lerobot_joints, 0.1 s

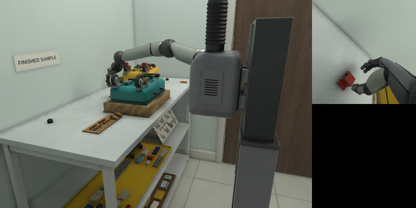R joints 108 37 45 48 -82 -47 34, 676 -372 835, -4 -10 -99, 93 -38 0, 43, tips 13 12 105, 20 68 105, 5 67 105, -8 34 56. Torso joints 637. Base. Camera -31 799 1153, 33 -89 -31, -94 -34 -1
{"j1.pos": 108.5, "j2.pos": 36.7, "j3.pos": 44.8, "j4.pos": 48.1, "j5.pos": -81.7, "j6.pos": -46.7, "j7.pos": 34.4, "grip.pos": 54, "thumb_x.pos": 12.8, "thumb_y.pos": 11.5, "thumb_z.pos": 104.8, "index_x.pos": 19.9, "index_y.pos": 67.6, "index_z.pos": 105.2, "middle_x.pos": 5.3, "middle_y.pos": 67.4, "middle_z.pos": 105.0, "ring_x.pos": -8.5, "ring_y.pos": 33.7, "ring_z.pos": 55.8, "t1.pos": 636.7, "forward.pos": 0.0, "left.pos": 0.0, "turn_left.pos": 0.0}

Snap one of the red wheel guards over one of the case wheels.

{"j1.pos": 106.1, "j2.pos": 36.6, "j3.pos": 43.8, "j4.pos": 48.3, "j5.pos": -82.3, "j6.pos": -43.8, "j7.pos": 36.3, "grip.pos": 46, "thumb_x.pos": 12.8, "thumb_y.pos": 16.5, "thumb_z.pos": 104.8, "index_x.pos": 19.9, "index_y.pos": 63.6, "index_z.pos": 105.2, "middle_x.pos": 5.3, "middle_y.pos": 63.4, "middle_z.pos": 105.0, "ring_x.pos": -8.5, "ring_y.pos": 33.7, "ring_z.pos": 55.9, "t1.pos": 636.7, "forward.pos": 0.1, "left.pos": 0.0, "turn_left.pos": 0.0}
